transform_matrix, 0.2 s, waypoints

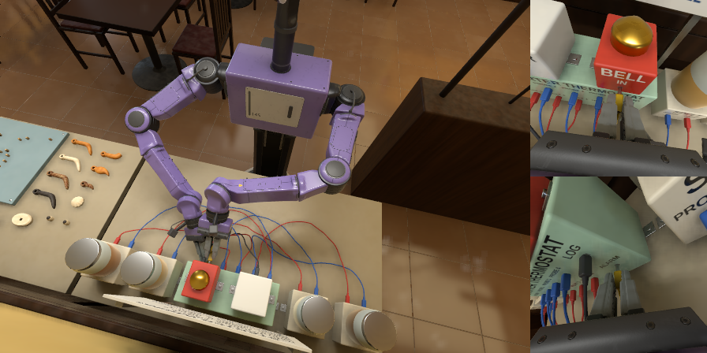R 622 -130 56, 73 43 -53, -1 -77 -64, 12. L 622 -87 183, 71 0 -70, 0 -100 0, 12. Base. Camera 745 72 993, -47 -6 -88, -21 98 5
right matrix: 0.685 -0.009 0.729 0.622 -0.468 -0.772 0.430 -0.130 0.558 -0.636 -0.533 0.056; gripper: 0.012
left matrix: 0.700 -0.004 0.714 0.622 -0.002 -1.000 -0.004 -0.087 0.714 0.001 -0.700 0.183; gripper: 0.012
base: 0.000 0.000 0.000

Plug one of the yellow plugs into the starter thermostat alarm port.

right matrix: 0.664 -0.009 0.747 0.636 -0.482 -0.770 0.419 -0.129 0.571 -0.638 -0.516 0.054; gripper: 0.000
left matrix: 0.675 -0.005 0.738 0.636 -0.003 -1.000 -0.005 -0.087 0.738 0.001 -0.675 0.180; gripper: 0.000
